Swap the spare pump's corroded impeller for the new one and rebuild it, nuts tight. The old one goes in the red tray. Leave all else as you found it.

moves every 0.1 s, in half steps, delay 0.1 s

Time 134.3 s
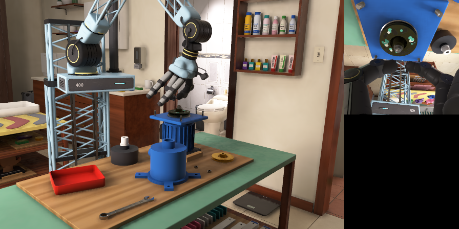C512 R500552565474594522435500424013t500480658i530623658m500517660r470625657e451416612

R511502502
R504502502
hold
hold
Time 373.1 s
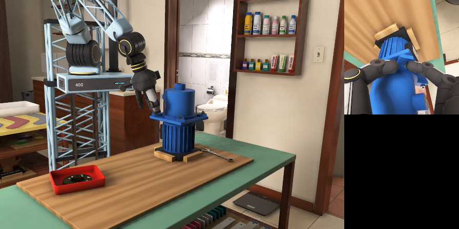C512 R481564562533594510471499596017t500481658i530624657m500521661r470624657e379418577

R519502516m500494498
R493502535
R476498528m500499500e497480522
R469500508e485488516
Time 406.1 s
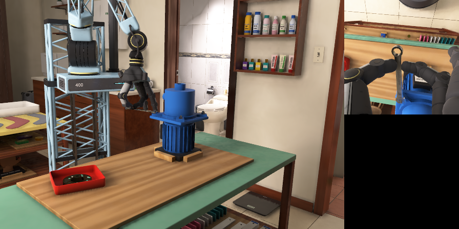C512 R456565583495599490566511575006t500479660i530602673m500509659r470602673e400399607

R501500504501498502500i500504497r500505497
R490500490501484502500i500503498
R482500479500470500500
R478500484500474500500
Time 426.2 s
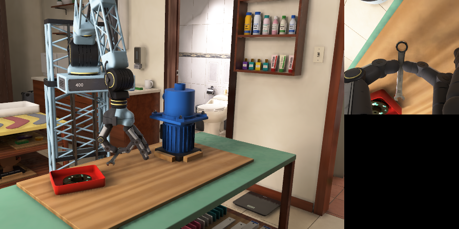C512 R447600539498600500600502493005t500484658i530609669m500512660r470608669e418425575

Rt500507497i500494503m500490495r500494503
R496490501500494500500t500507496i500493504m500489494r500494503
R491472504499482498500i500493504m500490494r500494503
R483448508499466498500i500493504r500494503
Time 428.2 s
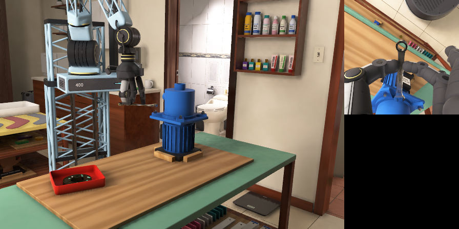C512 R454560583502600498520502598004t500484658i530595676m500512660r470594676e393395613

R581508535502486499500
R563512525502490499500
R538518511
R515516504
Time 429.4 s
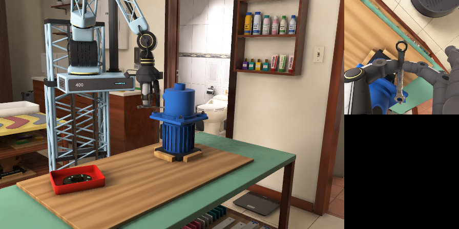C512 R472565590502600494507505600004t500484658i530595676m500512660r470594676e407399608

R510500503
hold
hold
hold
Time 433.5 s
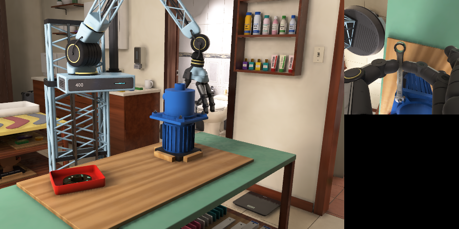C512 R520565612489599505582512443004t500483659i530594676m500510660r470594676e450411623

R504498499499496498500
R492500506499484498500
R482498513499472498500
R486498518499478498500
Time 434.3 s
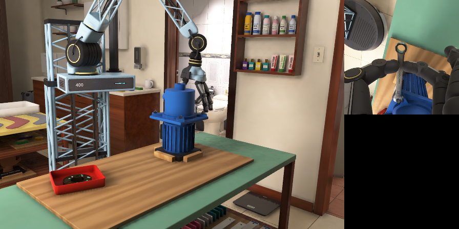C512 R518565616490599503589511455004t500483658i530594676m500511660r470594676e449409625

hold
R500498493
R498498487
R500500487500504500500
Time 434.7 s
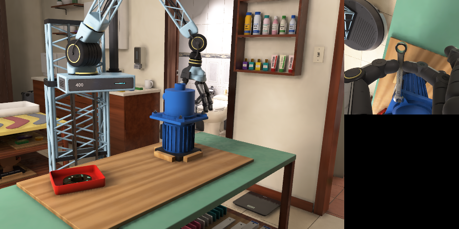C512 R518564615490599503589511455004t500483658i530594676m500511660r470594676e448409625

R504500492500508500500
R510500493500512500500
R513498490500516500500
R518500487500522500500
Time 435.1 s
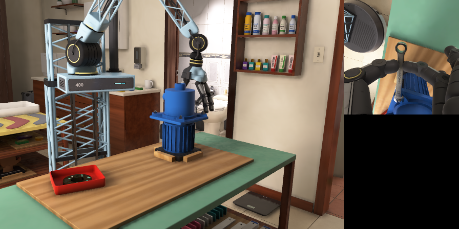C512 R519565613490599504586511449004t500483658i530594676m500511660r470594676e449410624

R522500483500526500500
R526498481500528500500
R524498479499526498500
R516498485499516498500
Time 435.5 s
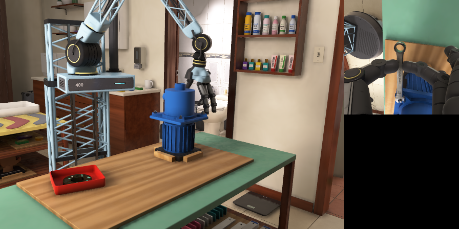C512 R522565611490599506575512435004t500482659i530594676m500510660r470594676e451411623

hold
hold
hold
R494498505499486498500
R485498514499474498500
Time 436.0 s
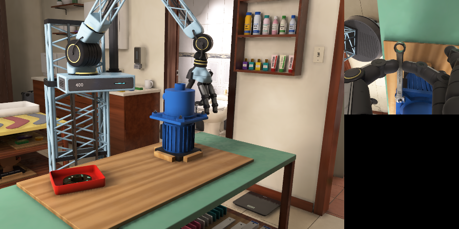C512 R523565610491599506572511432004t500482659i530594676m500510660r470594676e452412623

R489498518500480500500
R499498516
R503500510
hold
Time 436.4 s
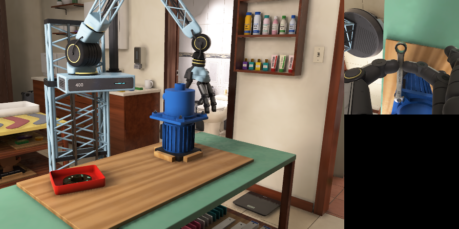C512 R522564613491599505580511441004t500483658i530594676m500511660r470594676e451411624

hold
hold
R503498508
R506496515
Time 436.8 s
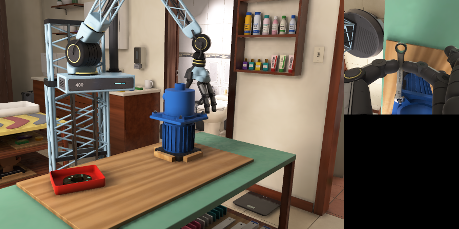C512 R522565613490599505580511441004t500483658i530594676m500511660r470594676e451411624

R508488524500496500500
R510480520499490498500
R522482476498470497500
R533492428498448497500
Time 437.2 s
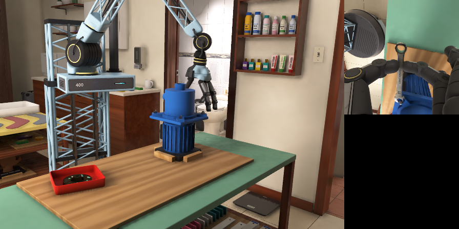C512 R524562617491599505582510443004t500483658i530594676m500511660r470594676e451410626

R540502400498440497500
R536504408499444496500
R521510444498464497500
R507518480
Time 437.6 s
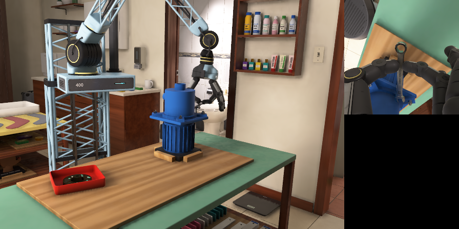C512 R531562601492600500597507478004t500483658i530594676m500511660r470594676e452415617

R502514499
hold
hold
hold
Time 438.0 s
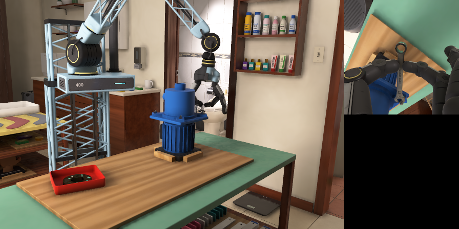C512 R532564598493600499599507484004t500483658i530594676m500511660r470594676e453416615

R498502501501498502500
R497502500501496504500
R496502495500496503500
R498502494500496503500
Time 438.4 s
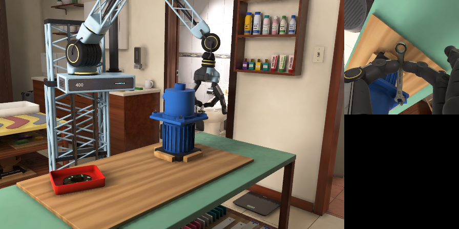C512 R532565598492600499599508485004t500483658i530594676m500511660r470594676e454417615

R500500493
R501500492500500500500
hold
hold
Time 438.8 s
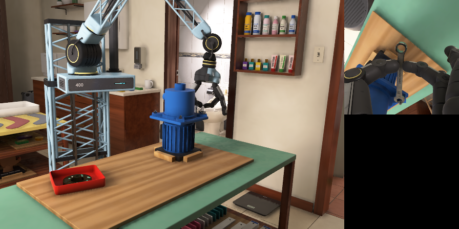C512 R532565596491600499599509487004t500483658i530594676m500511660r470594676e454418614

hold
hold
R501500492500500503500
R502500486501500504500
R506500488501504504500
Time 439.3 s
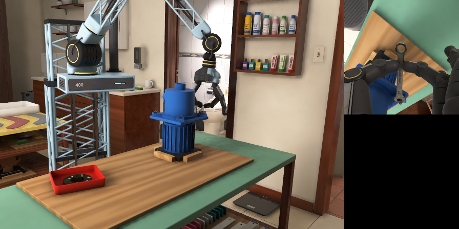C512 R532565596490600499599509487004t500483658i530594676m500511660r470594676e455418613

R510498493501508502500t500507495m500493497
R521498494500522500500
R536500491500536500500
R548500484500546500500
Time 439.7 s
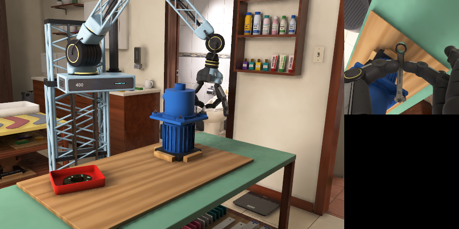C512 R534565594489599501597511479004t500483658i530594676m500511660r470594676e457420612

R550500480500552500500
R547498475500552500500t500505497i500503499m500497499r500502499
R546498471499552498500i500508497r500508497
R542500466499552498500i500510495r500510495
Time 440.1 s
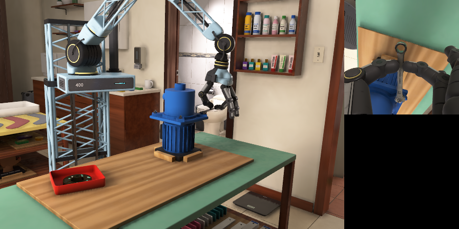C512 R544565590489599505584512447004t500483658i530595676m500511660r470595676e463426612

R540500463500552500500i500509495r500510495
R535500459500552500500i500507496r500507496
R532500456500552500500e516526485
R525498454499552498500e512524483
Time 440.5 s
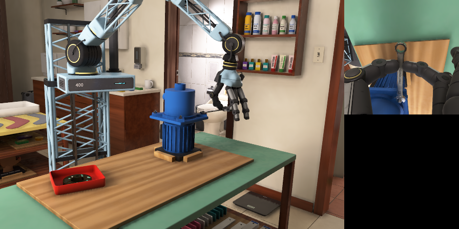C512 R552565582492599509558512419004t500483658i530605671m500511660r470605671e468431611

R523498450499552498500i500502499r500502499
R519500448500552500500
R513500448500550500500
R509500451500544500500
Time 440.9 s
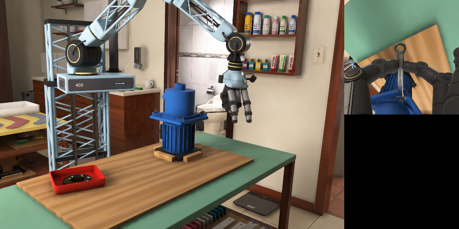C512 R557565573495599511523512404004t500483659i530609669m500511660r470609669e471436608

R505498459499536498500
R501500462497534500500
R500500463498530501500
R499500476500520500500
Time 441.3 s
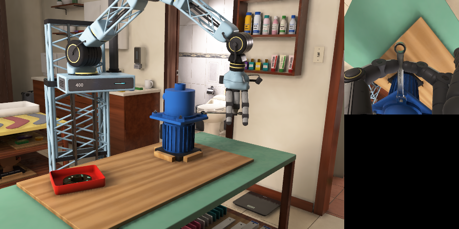C512 R558565564499599512495511401004t500483659i530609669m500511660r470609669e471439606

hold
R499498496
hold
hold
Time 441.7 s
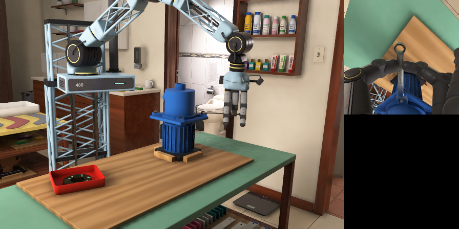C512 R558565561500599512486512402004t500483659i530609669m500511660r470609669e472439606

R499498488500506500500
R497498482500514500500
R496500478500516500500
R496500478499516498500
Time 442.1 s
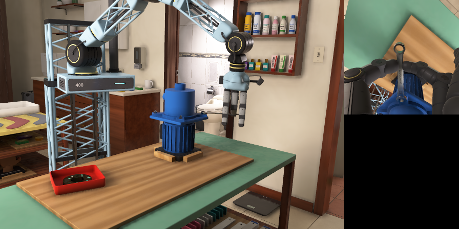C512 R558565560500599512480512403005t500483659i530609669m500511660r470609669e472440605

R497500482
hold
hold
hold
R496498488500508500500
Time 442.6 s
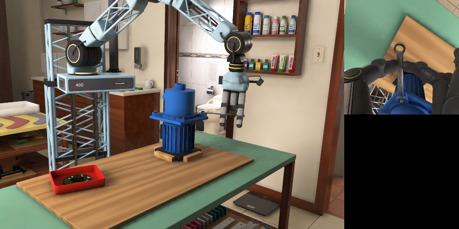C512 R557565558501599512474512404004t500483659i530609669m500511660r470609669e471440605

R493498478500518500500
R491500472500522500500
R491500474498520501500
R493500480498512501500
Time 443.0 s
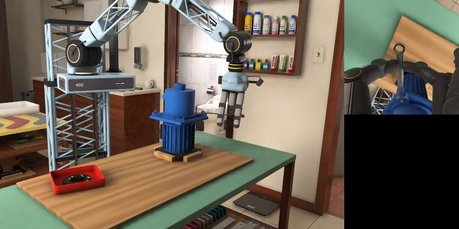C512 R556565555502599512465512407005t500483659i530609669m500511660r470609669e471440604

hold
hold
hold
R502498509499484498500
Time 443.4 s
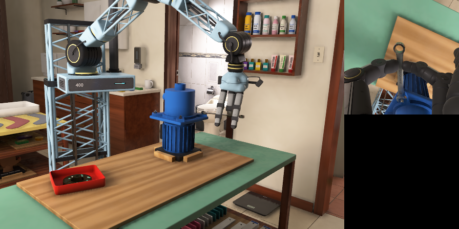C512 R556565554502599511459511409005t500482659i530609669m500511660r470609669e471440604

R508498521499472498500
R513500520500478500500
R516500511
R511500502
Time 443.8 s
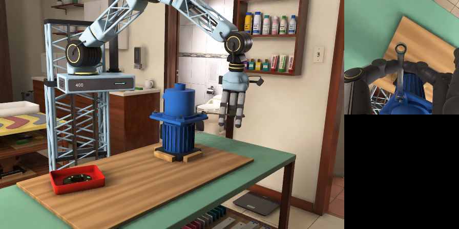C512 R557565556502599511471511405004t500484658i530609669m500512660r470609669e472440605

hold
hold
hold
hold
R506498501
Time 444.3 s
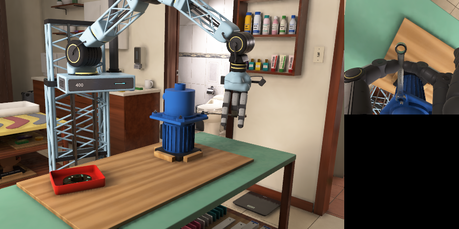C512 R559565557501599511472511405005t500484658i530609669m500512660r470609669e472441605

R513496500500498500500
R520490497500496500500
R519482488500492500500
R490480470500482500500
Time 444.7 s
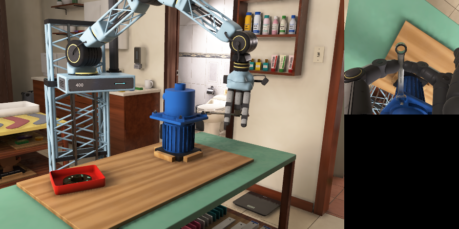C512 R562564556501599511474511404005t500484658i530609669m500512661r470609669e474443605

R457486452498472501500t500505497i500499501m500495498r500499500
R426494448497470500500i500497502m500494497r500497502
R412498456497472500500t500506496i500496502m500493496r500495503
R409502465498478501500i500496502m500492495r500493504
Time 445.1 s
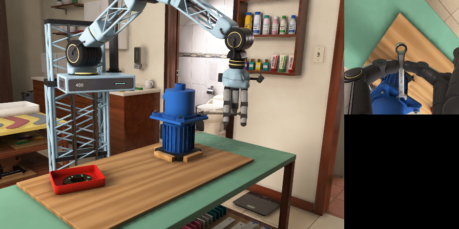C512 R552562547499599510492510401005t500484658i530608670m500513661r470607670e470441601

R420508472500482500500i500495503m500491495
R452516483i500493504r500494503
R482516493r500494503
R500512500500500503500
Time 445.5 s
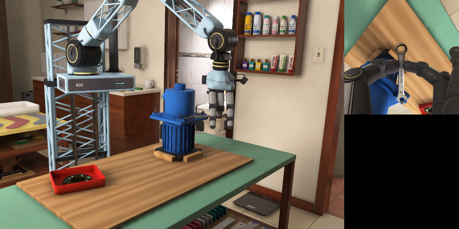C512 R538564543499600510503510401005t500485658i530601674m500513661r470600674e461435597

Ri500497501r500496502
hold
Ri500497501r500498501
R501498502
R502492503
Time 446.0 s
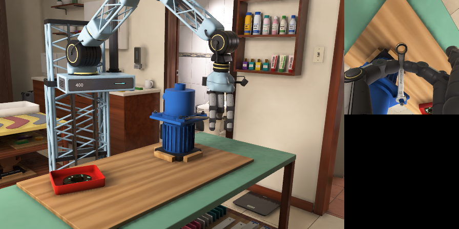C512 R539565543498600509503509400004t500485658i530597675m500512661r470596676e462436597

R506486501
R514486495497496500500
R523494488494492499500
R528518481492490499500
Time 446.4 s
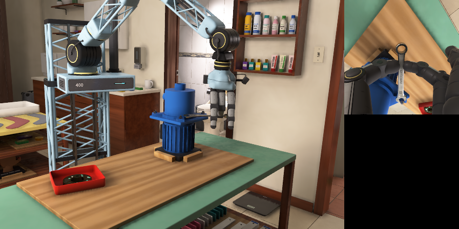C512 R540563542498600509503509400004t500485658i530596676m500512661r470595676e462435598

R528542474490490500500
R520558477490488500500
R515562484489488498500
R507564492490490497500
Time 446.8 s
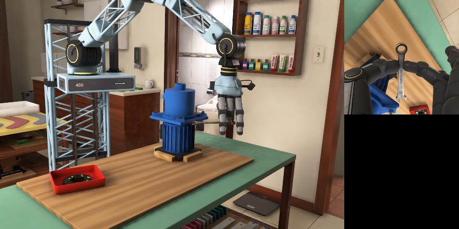C512 R546570538497600503511503401004t500485658i530596676m500512661r470595676e467442596

R502566499490490497500
R496570505490490497500
R493570510490490497500
R491570514490490497500
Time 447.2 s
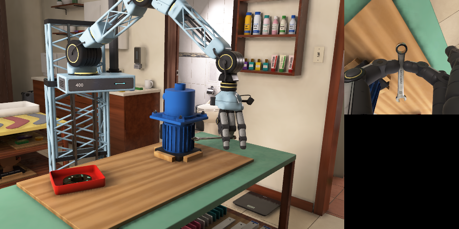C512 R547584537499600496519496402004t500485658i530596676m500512661r470595676e471447596

R491570512490490497500
R493562510492492499500t500505497i500499500m500490494
R492554509493494498500
R495546506494494499500
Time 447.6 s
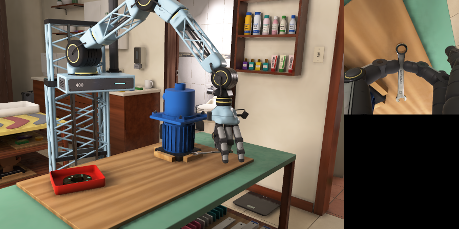C512 R545599539501599490525490404004t500485658i530595676m500512661r470595676e475452597

R496538505
R500528503497498500500
R498520501
hold
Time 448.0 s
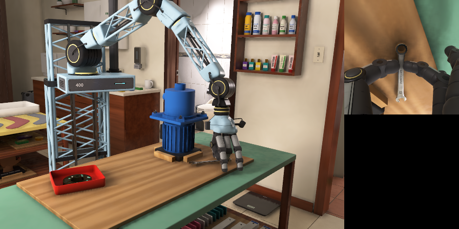C512 R544607540502599487528487405004t500485658i530595676m500512661r470595676e478456598

hold
R499504498
hold
Rt500504498m500492495
R499502498t500501500m500497499
Rt500499500m500501500
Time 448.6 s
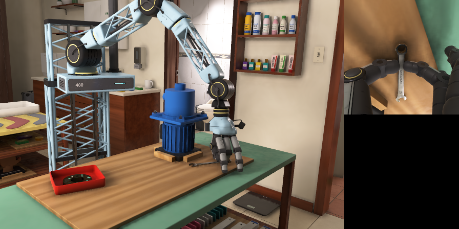C512 R544608540502599487528486405005t500485657i530595676m500513661r470595676e478456598

R500500500
R500498500t500499500m500502500
Rt500498500
R499496498t500496500i500502499m500504500r500502499
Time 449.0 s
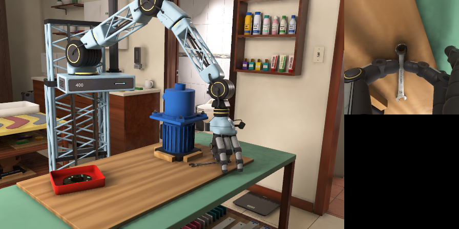C512 R544608540502599487528487405007t500484657i530595676m500514661r470595676e478456598

R499490498t500493500i500511495m500507500r500511494
R500482500503500500500t500492500i500517491m500508499r500517491
R503472500511498502500t500495500i500517490r500519489
R506468498518494504500i500516489r500516489
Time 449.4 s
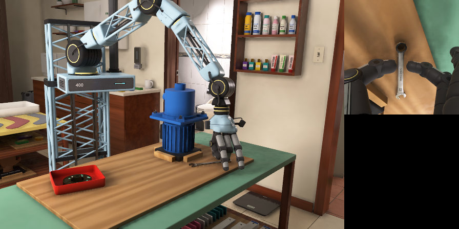C512 R544605540502599488529488405020t500477657i530606670m500520660r470608670e477455598

R505472496521494504500i500513490r500510492
R504482499518496504500i500510493r500508493e477514460
R503490500511498502500i500507495r500509492
R502496499i500504497
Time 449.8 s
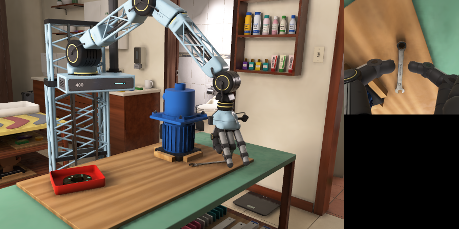C512 R545600540499600501532501405023t500476657i530622659m500523660r470618663e473456591

Rr500505496
R501500502r500504496
Rr500502498
R500506500
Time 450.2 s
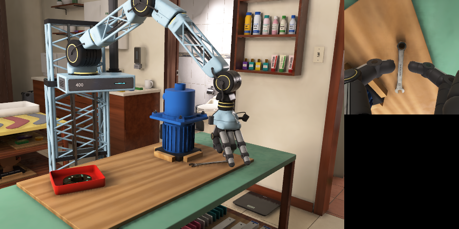C512 R546600540499600502532502405023t500476657i530624657m500523660r470624658e472457589

R500514500
R500526500
R497532500
R497532500
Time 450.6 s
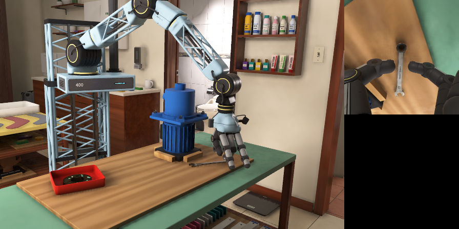C512 R546604540499600502532502405023t500476657i530624657m500523660r470625657e473458589

R499526498
R500520500
R500514500
R500508500m500500501
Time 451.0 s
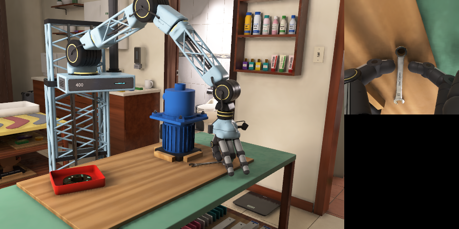C512 R545609540499600502532502405023t500476657i530624657m500522659r470625657e474462588

hold
Rt500499501
Rm500501502
Rt500501501m500500502
Rt500504501m500497502
Rm500496501
Rt500504500
Rt500504500m500496501
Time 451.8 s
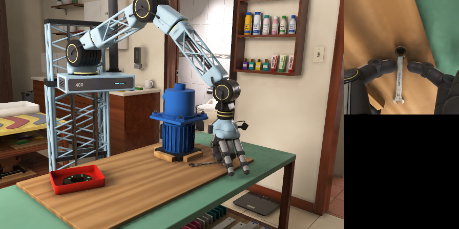C512 R546609540500600501532501405019t500478658i530624657m500520659r470625657e474462588

Rm500496501
Rm500496501
Rt500503500m500496501
Rt500503500m500496501
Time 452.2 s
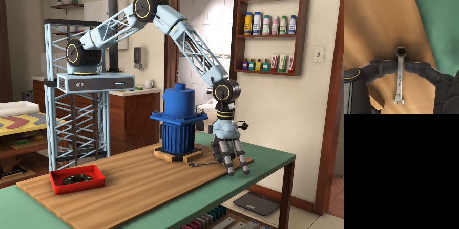C512 R546609540500600501532501405011t500481657i530624657m500516659r470625657e474462588

Rt500504500m500496501
Rt500499501m500501501
Rt500501499i500499501m500497499r500498502
Ri500497503m500497498r500494505
R498504501t500502499i500495504m500496499r500493506
R498502501i500495504
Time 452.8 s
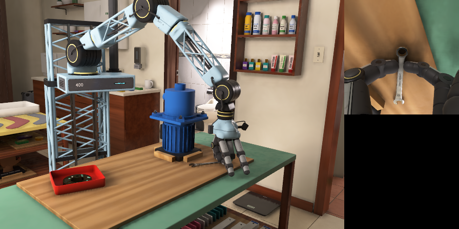C512 R546609540500600501532501405007t500483657i530624658m500513659r470623658e474462588

Rr500494504
Ri500495504
R498498501i500495504m500496499r500496503
R498494501
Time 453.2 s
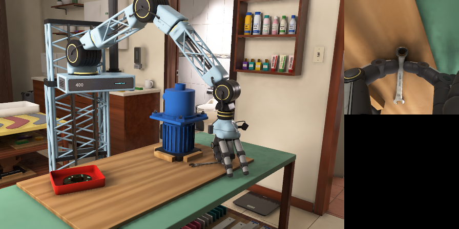C512 R546609540499600501532502405006t500483657i530618662m500513659r470615665e474462588

R498484501i500497502r500498502
R498476501t500503499m500496498
R500468500i500498501m500495498r500497502
R500466500t500504499i500497502
